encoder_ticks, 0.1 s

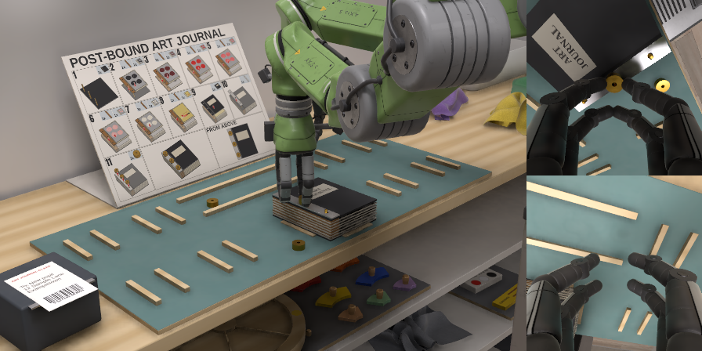R joints -11 5 56 33 142 115 -133, 560 -108 85, 0 0 -100, 27 -96 0, 32, tips 18 -24 147, 18 24 146, -18 24 146, -18 -24 147. L joints -23 -34 74 56 40 -118 25, 404 59 69, 0 0 -100, -80 61 0, 16, tips 18 16 146, 18 -16 146, -18 -7 143, -18 5 143. Torso joints 765. Base. Camera -496 939 626, 69 -62 -38, -67 -74 -2
1927,2105,2682,2425,3664,3353,534,32,18,-24,147,18,24,146,-18,24,146,-18,-24,147,1784,1665,2889,2680,2499,710,2337,16,18,16,146,18,-16,146,-18,-7,143,-18,5,143,765,0,0,2048

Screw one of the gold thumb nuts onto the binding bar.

1927,2102,2697,2408,3668,3347,537,32,19,-24,147,18,24,146,-18,24,146,-18,-24,147,1776,1708,2842,2698,2513,686,2013,1,18,5,142,18,-1,140,-18,-2,140,-18,0,140,764,0,0,2048
